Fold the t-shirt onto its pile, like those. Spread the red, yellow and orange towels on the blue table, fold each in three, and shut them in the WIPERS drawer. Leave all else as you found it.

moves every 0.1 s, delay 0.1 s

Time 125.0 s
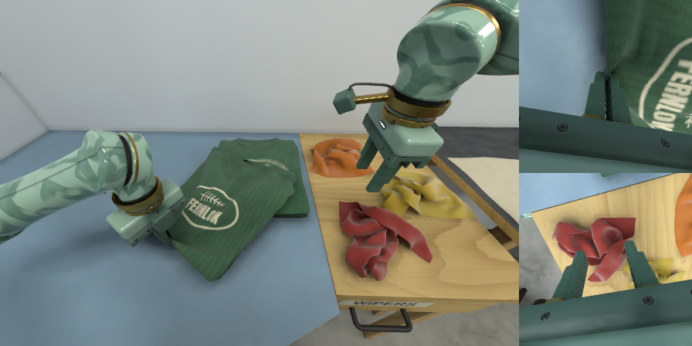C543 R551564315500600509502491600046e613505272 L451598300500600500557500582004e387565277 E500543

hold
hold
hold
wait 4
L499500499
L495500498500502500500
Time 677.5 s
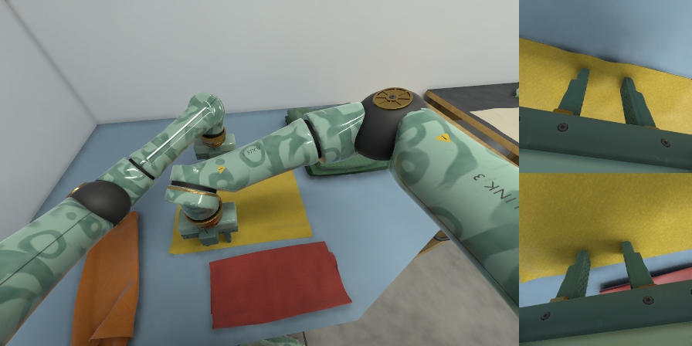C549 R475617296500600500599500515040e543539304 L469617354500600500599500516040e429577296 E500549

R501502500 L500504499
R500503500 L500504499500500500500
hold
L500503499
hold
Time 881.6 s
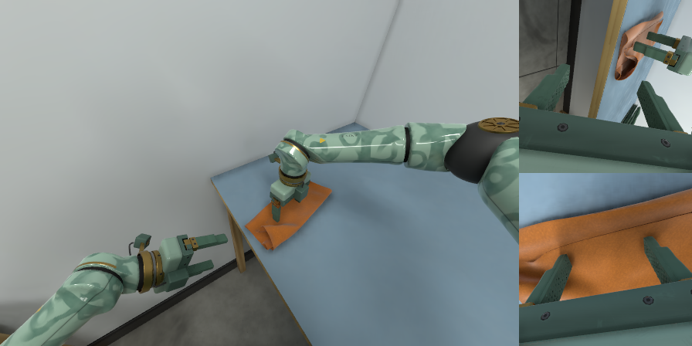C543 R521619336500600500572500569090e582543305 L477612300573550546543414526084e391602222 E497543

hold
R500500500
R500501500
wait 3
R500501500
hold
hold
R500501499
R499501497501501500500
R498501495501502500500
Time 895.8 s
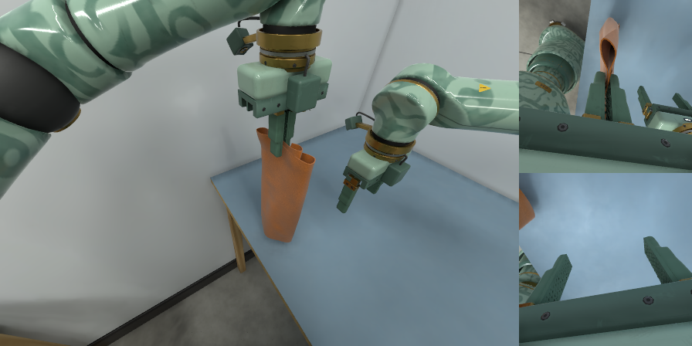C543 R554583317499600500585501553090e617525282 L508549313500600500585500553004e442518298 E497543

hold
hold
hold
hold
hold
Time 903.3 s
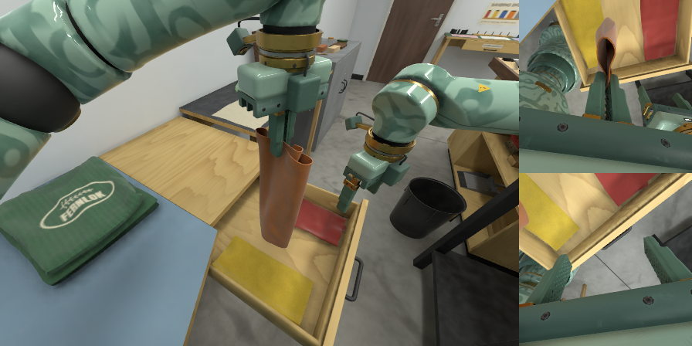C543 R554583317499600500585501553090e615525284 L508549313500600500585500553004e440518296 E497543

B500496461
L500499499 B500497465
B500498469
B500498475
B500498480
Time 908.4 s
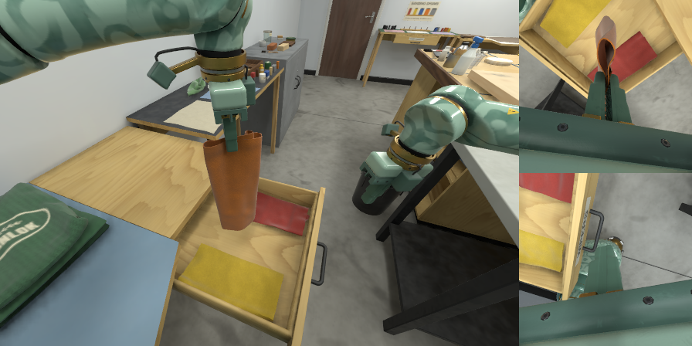C543 R564591323485599505598514514000e627534273 L486557326499600501471499596004e424511293 E497543

R501504503500504502500 L493503504500486500500
R501504502500505502500 L493503504500487501500
R501504501500505503500 L493503503501487501500
R501504501500504503500 L492504503501486501500
R501505502500504502500 L492505504501486500500
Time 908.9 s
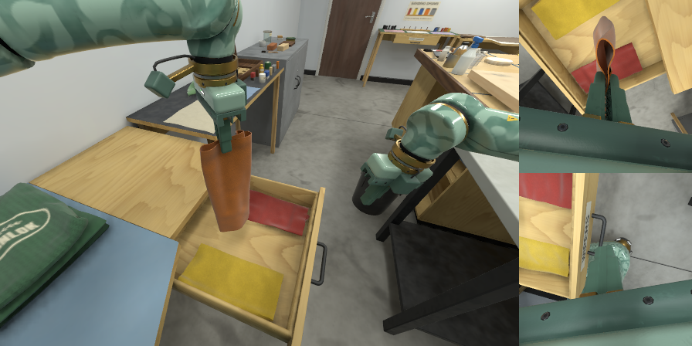C543 R564593324481598506598519506000e628536271 L482559328497600502448497585004e422510292 E497543

R501506502500505502500 L492505504501486500500
R501506501500505502500 L491505504500486500500
R501506500500504502500 L490505504500486501500
R501507500500504502500 L489505505501487501500
R501508500500505502500 L489506506501487501500
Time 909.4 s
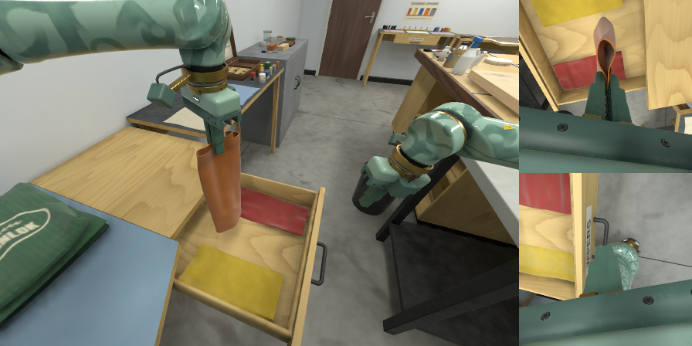C543 R565597325478597507597523498000e629538270 L477562331496600502427496569004e420509291 E497543

R500508500500506503500 L488508506501486501500
R499510499500508505500 L485510506502486501500
R498513499499510506500 L482513507502487502500
R498516498498511506500 L480516508502488503500
R498518498499511506500 L479517509503489504500
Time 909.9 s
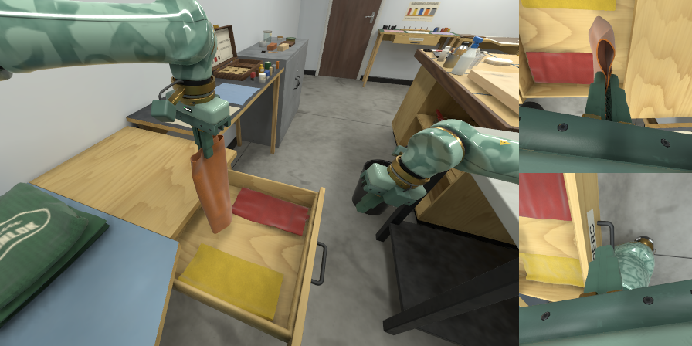C543 R564603325471595510594530483000e630541268 L469568335493600503413492548004e416510290 E497543

R497517498499510506500 L480517508503490503500
R497513498499508505500 L484513506502492502500
R498509499500506503500 L489509505501494502500
R500505499 L494505503
hold
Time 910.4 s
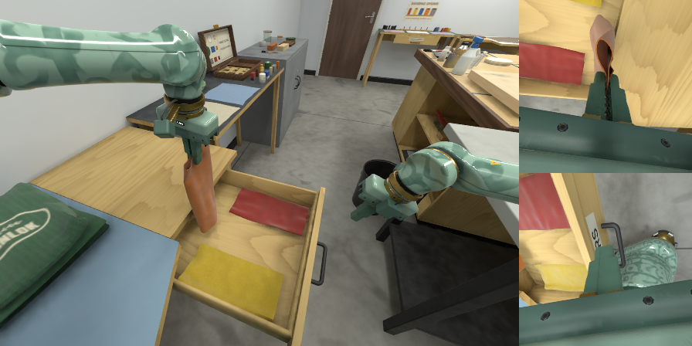C543 R563610324465593513587537469000e631545265 L461575338487599505407486534004e413513290 E497543

hold
R499499499
L500499499
hold
hold
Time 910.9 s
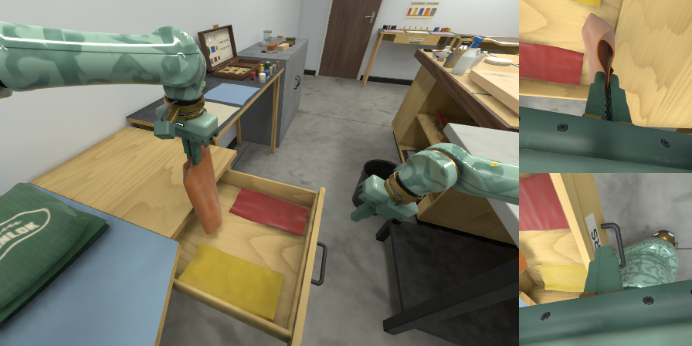C543 R563610324465593513587537469000e631545265 L460575338487599505407486534004e413513290 E497543

hold
hold
hold
hold
hold
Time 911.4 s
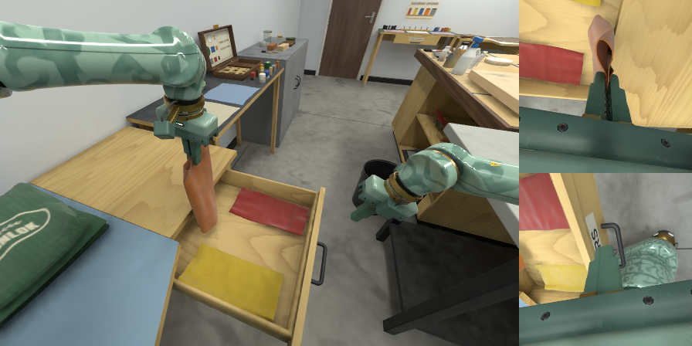C543 R563610324465593513587537469000e631545265 L460575338487599505407486534004e413513290 E497543

hold
hold
hold
L497502500
L494505501
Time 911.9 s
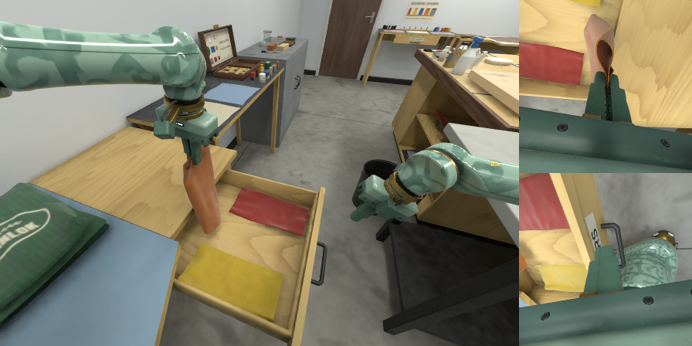C543 R563610324465593513587537469000e631545265 L460575338487599505407486534004e413513290 E497543

L492508502
L492511502500499501500
L493514501
L495514501501500501500
L498514500
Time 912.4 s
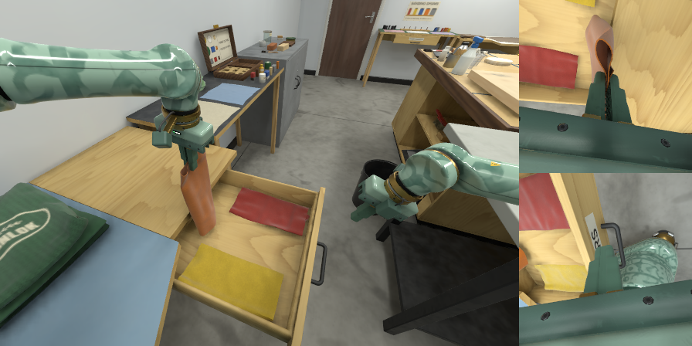C543 R563610324465593513587537469000e631545265 L456582339486599505407485533004e411516291 E497543

L502515498501500502500
L506514497501500503500
L509513496502500503500
L512512495502500503500
L513511495501500503500
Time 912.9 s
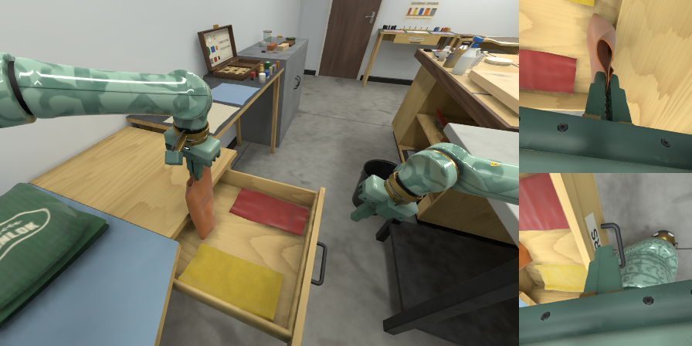C543 R563610324465593513587537469000e631545265 L459589338482598507408480533004e412519293 E497543

L514509495501500503500
L514508494501500503500
L515508493502500503500
L515508494502500503500
L514508494501500503500
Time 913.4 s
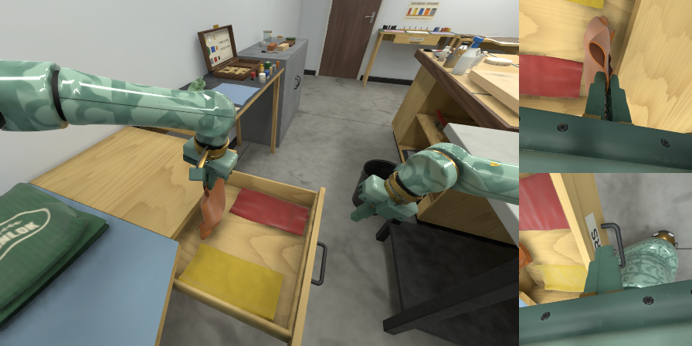C543 R563610324465593513587537469000e631545265 L467595336476597509409474533004e420520296 E497543

L514509494501500503500
L514509494501500503500
L514509494501500503500
L514509494501500502500
L515508494501500502500
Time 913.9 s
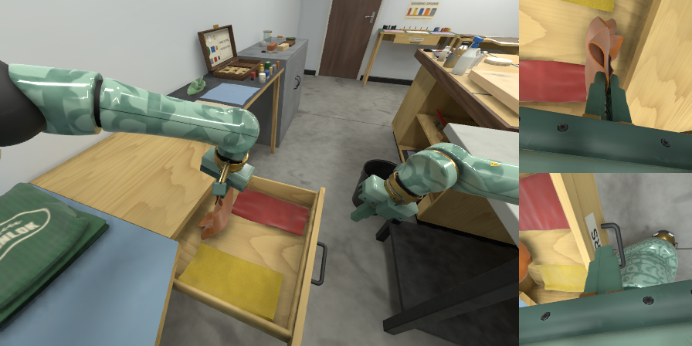C543 R563610324465593513587537469000e631545265 L474600333470595511411468532004e430521298 E497543

L514508494501500502500
L514509494501500503500
L514509495501500503500
L514509495501500502500
L514509494501500502500
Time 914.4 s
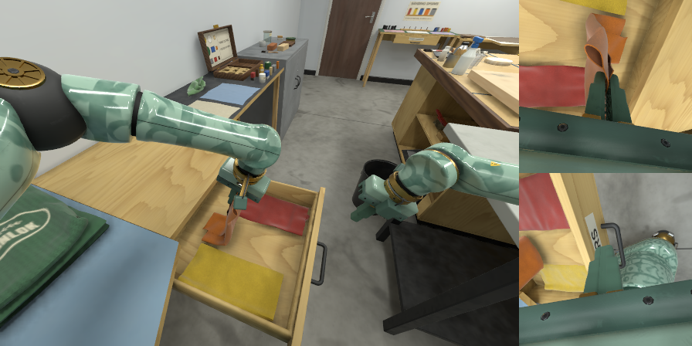C543 R563610324465593513587537469000e631545265 L482605330465593512412463531004e440524299 E497543

L513509494501500502500
L513509494
L513510494501500501500
L513510495
L513510495
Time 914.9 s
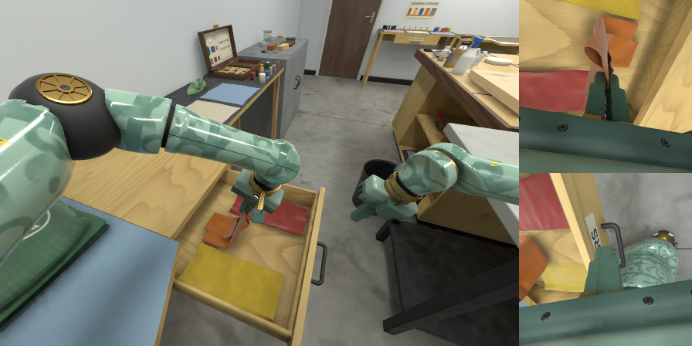C543 R563610324465593513587537469000e631545265 L489610328463592513414460531004e448527300 E497543

L513510495501500501500
L513510494
L512509495
L510509495500500501500
L507507496
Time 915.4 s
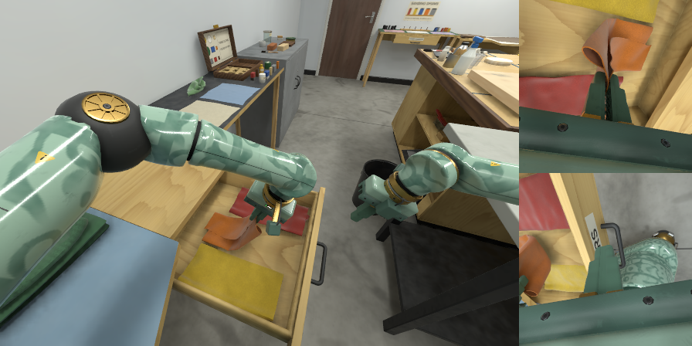C543 R563610324465593513587537469000e631545265 L496616325461591514414459530004e456531299 E497543

L506504497e504509500
L503502499
hold
hold
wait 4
L502501499
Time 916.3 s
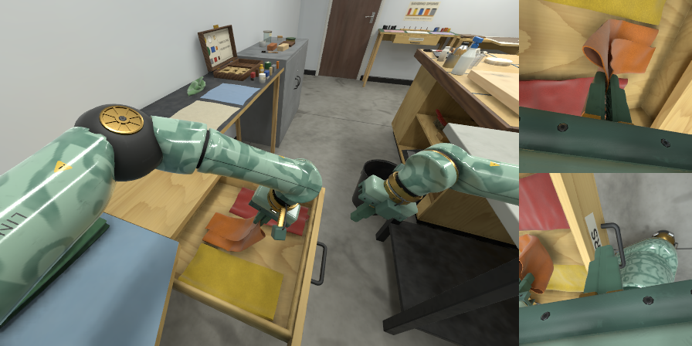C543 R563611324465593513587537469000e631545265 L498618325461591514414458531004e459535299 E497543

L504503498500500499500
L506506497
L508508496499500498500
L509510496499500497500
L509510496499501497500
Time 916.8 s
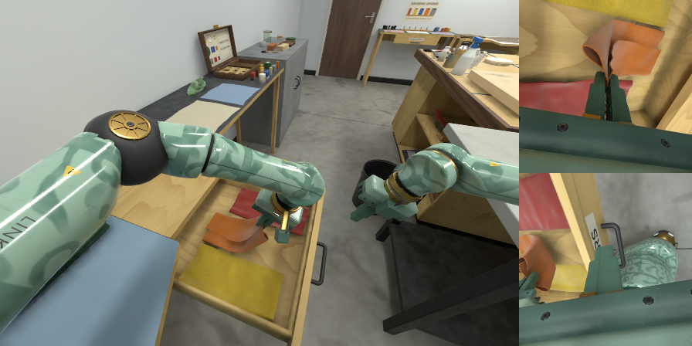C543 R563611324465593513587537469000e631545265 L500621324462592513414460531004e460537299 E497543

L509511495499501497500e501516501
L509512495499500497500e499519501
L508512497499500497500e500517500
L509512497499500497500
L509512496499500495500
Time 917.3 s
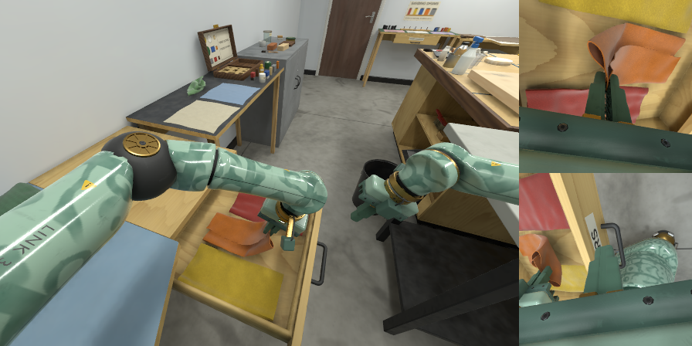C543 R563610324465593513587537469000e631545265 L505627322467594512412465532004e461545299 E497543

L508512496498500493500
L507513497497500491500
L507513497497500491500
L507513497497500491500
L507513497497500491500
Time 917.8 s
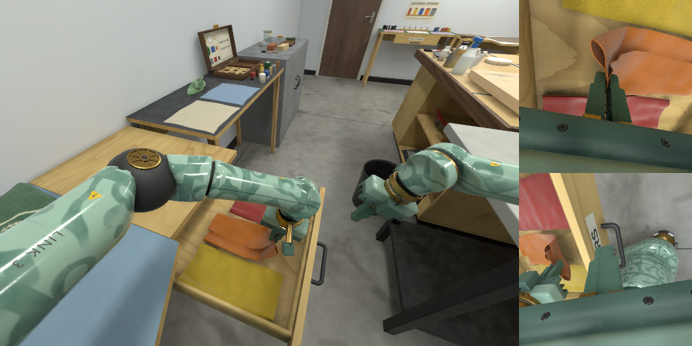C543 R563610324465593513587537469000e631545265 L510634320479598507408478533004e458551299 E497543

L506514497497500490500
L505514498497500490500
L505513498497500490500
L503512498497500491500
L502509499498500493500
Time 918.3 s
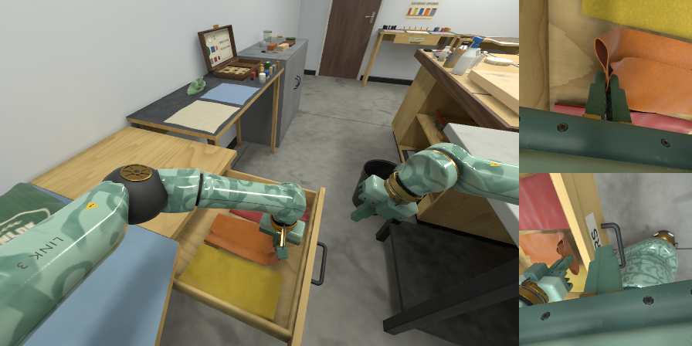C543 R563610324465593513587537469000e631545265 L513642319497600501406496534004e452559299 E497543

L502506499498500495500
L501503499499500497500
hold
hold
hold
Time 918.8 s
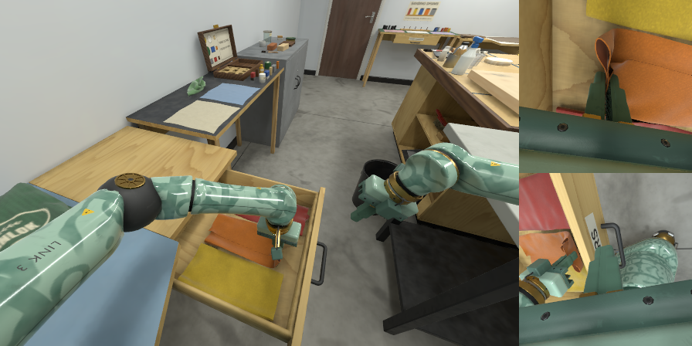C543 R563610324465593513587537469000e631545265 L514645319505600499406505534004e449563298 E497543

hold
L502499499500500501522
L504498498
L505497498500500501500
L505497498500500502500
L507496497501500502500
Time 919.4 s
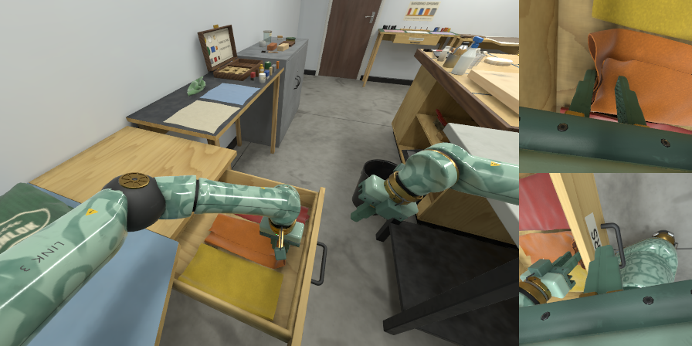C543 R563610324465593513587537469000e631545265 L516644318503600498406503534026e450562298 E497543

L508495496501500502500
L507494497
L506494497500500501500
L506493497
L506492497
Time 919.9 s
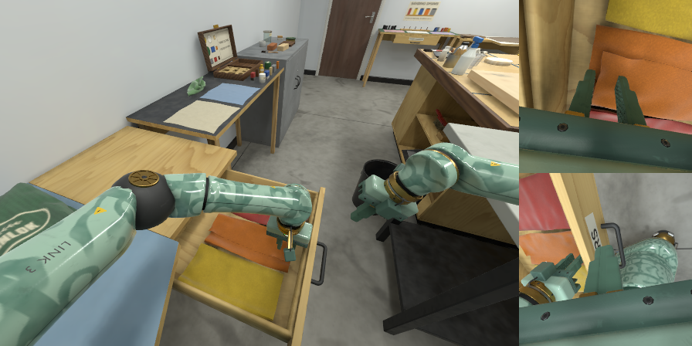C543 R563610324465593513587537469000e631545265 L519641317500600499406500534026e455561298 E497543

L505491498
L503491499
L502491499
L501491499
L500491500
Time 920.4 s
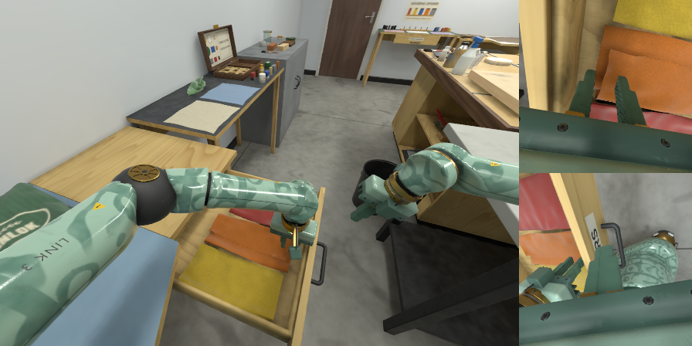C543 R563610324465593513587537469000e631545265 L521637316500600499406500534026e456558298 E497543

L499491500
L498491500
L498491500
L498491501
L497491501
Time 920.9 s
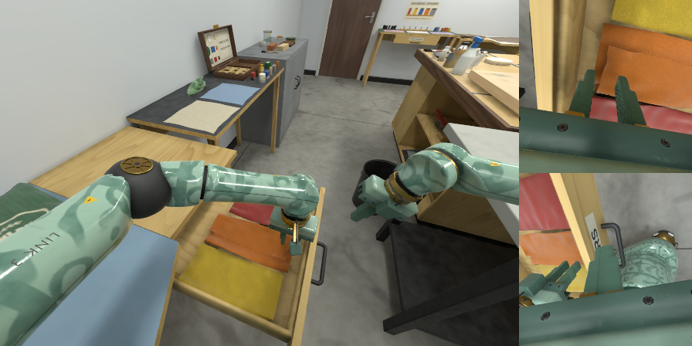C543 R563610324465593513587537469000e631545265 L521632316500600499406500534026e455555299 E497543

L496491501
L495492501
L496494501
L497496501
hold
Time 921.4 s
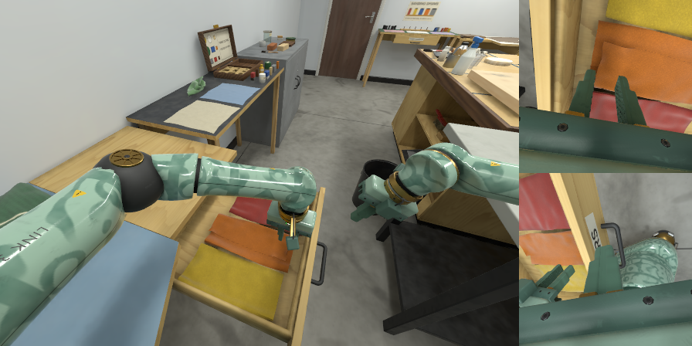C543 R563610324465593513587537469000e631545265 L519628317500600499406500534026e453552300 E497543

hold
L500499499
hold
L499498500
L497495501
L494489502
L491483502501500500500
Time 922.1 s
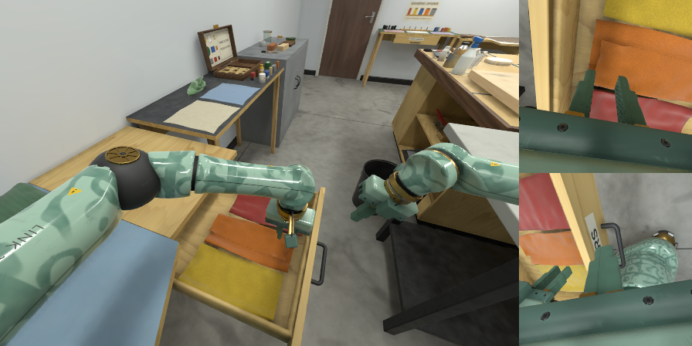C543 R563610324465593513587537469000e631545265 L518627317500600499406500534026e452551300 E497543

L488478504
L484475505
L482474505
L481476502
L481479499
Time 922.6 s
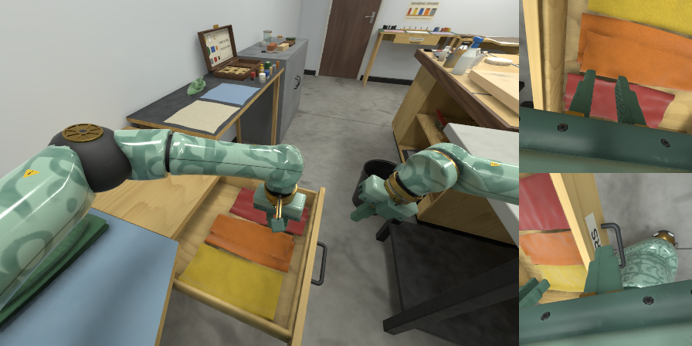C543 R563610324465593513587538469000e631545265 L510614320501600501406500534026e444543301 E497543

L484483499
L489488499
L494494499
L498498499500500501500
hold
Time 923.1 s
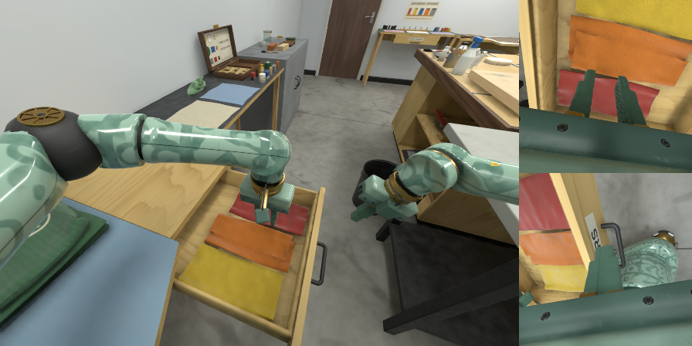C543 R563610324465593513587537469000e631545265 L504608319500600500406500534026e436537301 E497543

hold
hold
R498502498500500501500 L496496498500500500540
R496505496 L492491495500500500540
R493509494500500502500 L487485493500500500540
